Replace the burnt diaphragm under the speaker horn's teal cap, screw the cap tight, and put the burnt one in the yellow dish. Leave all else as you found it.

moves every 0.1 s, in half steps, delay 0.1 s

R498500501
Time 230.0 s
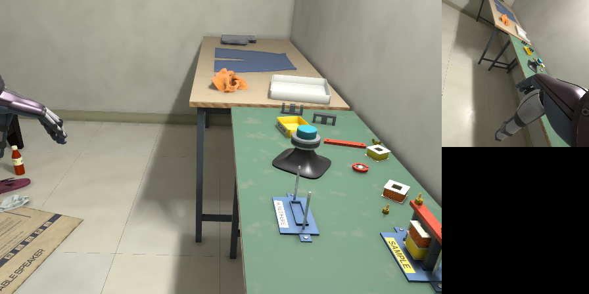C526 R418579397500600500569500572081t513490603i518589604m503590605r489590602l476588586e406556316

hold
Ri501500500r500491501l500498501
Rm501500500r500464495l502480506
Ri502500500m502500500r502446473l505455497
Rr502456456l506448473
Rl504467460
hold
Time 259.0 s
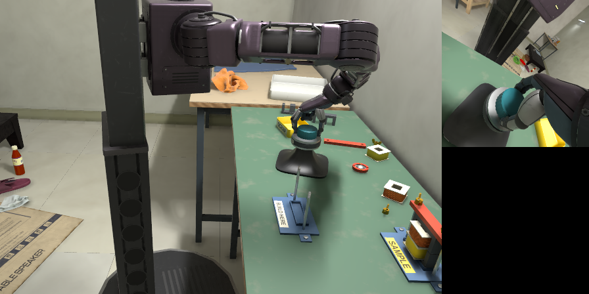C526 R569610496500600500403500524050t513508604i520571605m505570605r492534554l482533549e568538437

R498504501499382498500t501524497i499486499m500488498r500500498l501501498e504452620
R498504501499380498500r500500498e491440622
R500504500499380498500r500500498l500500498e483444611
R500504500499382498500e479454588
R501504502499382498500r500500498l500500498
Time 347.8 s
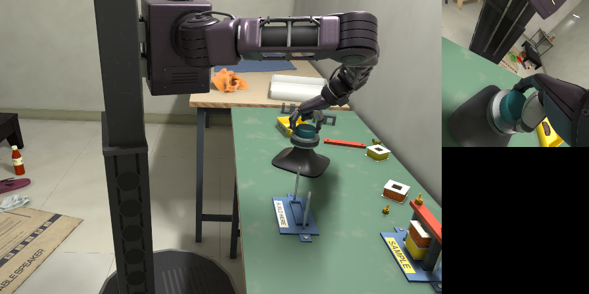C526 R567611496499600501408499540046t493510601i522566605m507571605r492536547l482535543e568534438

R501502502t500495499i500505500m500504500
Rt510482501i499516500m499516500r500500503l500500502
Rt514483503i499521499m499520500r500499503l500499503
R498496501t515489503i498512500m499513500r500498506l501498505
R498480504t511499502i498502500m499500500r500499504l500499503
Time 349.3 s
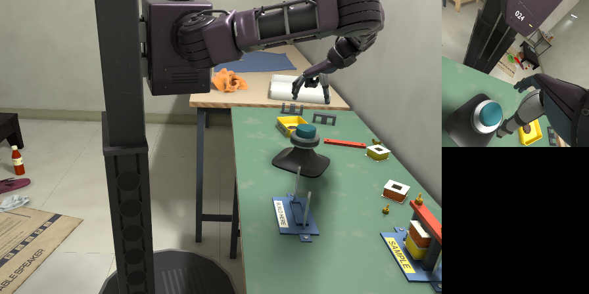C526 R568585497500600500409500541078t512494605i520584605m505585605r492534555l482533550e564520434

hold
hold
hold
hold
hold
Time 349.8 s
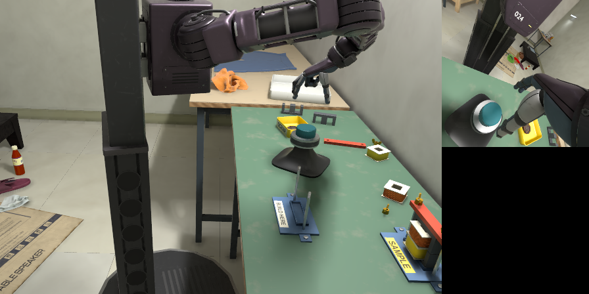C526 R568585498500600500409500541078t512494605i520584605m505585605r492534555l482533550e565520435

hold
hold
hold
hold
hold
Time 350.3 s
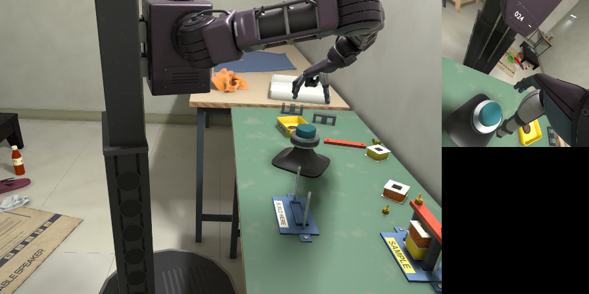C526 R568585498500600500409500541078t512494605i520584605m505585605r492534555l482533550e565520435

done
